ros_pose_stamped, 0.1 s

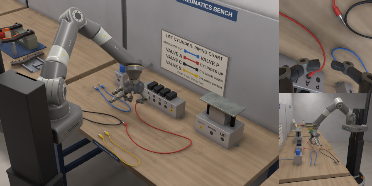R 630 -41 96, 21 15 -97, -38 92 6, 22, tips 0 -24 157, 30 124 157, 0 22 160, -30 125 157. Base. Camera -958 -1121 1401, 70 46 -54, 55 -84 0
pose: {position: {x: 0.6304, y: -0.0406, z: 0.0963}, orientation: {x: -0.187, y: 0.974, z: 0.052, w: 0.120}}
gripper: {position: 0.0224}
thumb: {thumb_x: 0.0000, thumb_y: -0.0237, thumb_z: 0.1573}
index: {index_x: 0.0303, index_y: 0.1244, index_z: 0.1573}
middle: {middle_x: 0.0000, middle_y: 0.0220, middle_z: 0.1601}
ring: {ring_x: -0.0303, ring_y: 0.1249, ring_z: 0.1567}
base: {forward: 0.0000, left: 0.0000, turn_left: 0.000}

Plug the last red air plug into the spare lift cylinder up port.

pose: {position: {x: 0.6092, y: -0.0459, z: 0.0964}, orientation: {x: -0.263, y: 0.955, z: 0.062, w: 0.120}}
gripper: {position: 0.0221}
thumb: {thumb_x: 0.0000, thumb_y: -0.0243, thumb_z: 0.1576}
index: {index_x: 0.0303, index_y: 0.1249, index_z: 0.1572}
middle: {middle_x: 0.0000, middle_y: 0.0226, middle_z: 0.1603}
ring: {ring_x: -0.0303, ring_y: 0.1255, ring_z: 0.1569}
